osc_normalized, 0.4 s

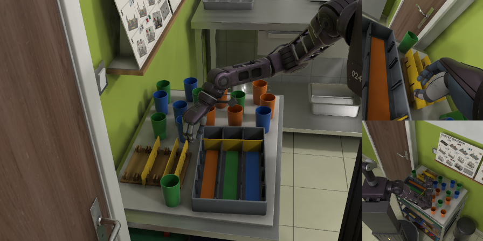R 418 -362 101, 14 3 -99, 96 24 15, 16, tips 12 25 104, 20 54 106, 6 54 105, -9 33 56, -18 33 50. Base. Camera 853 618 934, -30 -76 -58, -91 42 -7

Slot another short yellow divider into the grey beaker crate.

[0.269, -0.059, -0.025, 0.003, 0.014, -0.421, 0.59, 0.000, 0.000, 0.000, 0.000, 0.000, 0.000, 0.000, 0.000, 0.000, 0.000, 0.000, 0.000, 0.000, 0.000, 0.000, 0.000, 0.000, 0.000]
